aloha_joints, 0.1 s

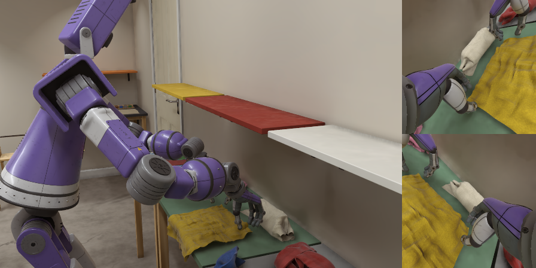R joints 52 47 -53 91 42 -47 21, 520 -214 43, -1 0 -100, 94 33 -1, 34, tips 16 23 124, 21 72 125, 4 72 125, -12 73 122. L joints 56 22 -60 85 28 -57 27, 519 15 37, -2 0 -100, -88 47 2, 35, tips 15 -22 124, 21 -72 125, 4 -73 125, -12 -74 122. Torso joints 490. Base. Camera 17 -1287 605, 31 93 -22, 95 -32 -2
[0.982, 0.384, -1.044, 1.492, 0.487, -0.994, 0.475, 0.37, 0.015, -0.022, 0.124, 0.021, -0.072, 0.125, 0.004, -0.073, 0.125, -0.012, -0.074, 0.122, 0.901, 0.817, -0.933, 1.591, 0.739, -0.816, 0.365, 0.35, 0.016, 0.023, 0.124, 0.021, 0.072, 0.125, 0.004, 0.072, 0.125, -0.012, 0.073, 0.122, 0.490, 0.000, 0.000, 0.000]

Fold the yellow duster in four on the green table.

[0.956, 0.344, -1.019, 1.482, 0.384, -1.050, 0.600, 0.39, 0.015, -0.021, 0.124, 0.021, -0.073, 0.125, 0.003, -0.073, 0.125, -0.012, -0.074, 0.122, 0.898, 0.794, -0.927, 1.568, 0.707, -0.826, 0.400, 0.38, 0.015, 0.021, 0.124, 0.021, 0.073, 0.125, 0.004, 0.072, 0.125, -0.012, 0.073, 0.122, 0.490, 0.000, 0.000, 0.000]
